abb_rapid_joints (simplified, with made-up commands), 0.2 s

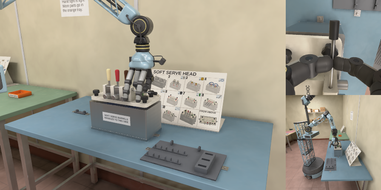R joints -26 56 -54 106 59 52 106, 693 -141 225, 0 1 -100, -96 -29 0, 0, tips 0 -12 158, 30 95 176, 0 8 161, -30 95 176. Torso joints 607. Base. Camera 7 -876 486, 66 71 -26, 73 -68 -3
MoveAbsJ [-25.9,55.5,-54.3,105.8,58.6,52.2,105.7], v10, fine, tool0;
g_MoveTo 0.0;
Set_thumb [0.0,-12.3,158.3];
Set_index [30.3,94.9,175.9];
Set_middle [0.0,7.7,160.7];
Set_ring [-30.3,95.3,175.9];
Set_torso [607.4];
Set_base [0.0,0.0,0.0];

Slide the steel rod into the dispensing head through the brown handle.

MoveAbsJ [-28.5,54.8,-54.4,107.6,58.7,51.5,106.9], v150, fine, tool0;
g_MoveTo 0.5;
Set_thumb [0.0,3.1,147.7];
Set_index [30.3,95.5,175.7];
Set_middle [0.0,-18.7,140.2];
Set_ring [-30.3,95.3,175.6];
Set_torso [606.3];
